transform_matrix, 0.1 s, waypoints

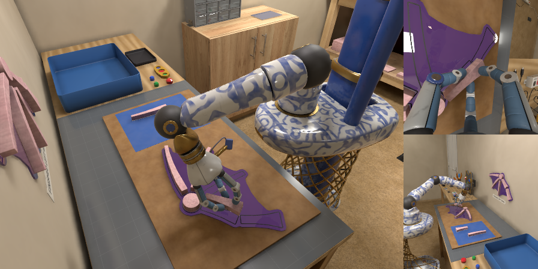R 473 322 66, -39 35 -85, 25 93 27, 26, tips 0 -18 146, 22 13 147, -17 9 148. Camera 631 689 624, -20 -73 -65, -95 30 -4
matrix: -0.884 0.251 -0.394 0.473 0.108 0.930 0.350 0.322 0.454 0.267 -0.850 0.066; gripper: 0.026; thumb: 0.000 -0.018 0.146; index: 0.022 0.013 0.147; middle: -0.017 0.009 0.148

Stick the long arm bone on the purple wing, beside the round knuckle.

matrix: -0.922 0.241 -0.304 0.482 0.106 0.910 0.401 0.322 0.373 0.337 -0.864 0.052; gripper: 0.011; thumb: 0.000 -0.012 0.145; middle: -0.012 0.003 0.145
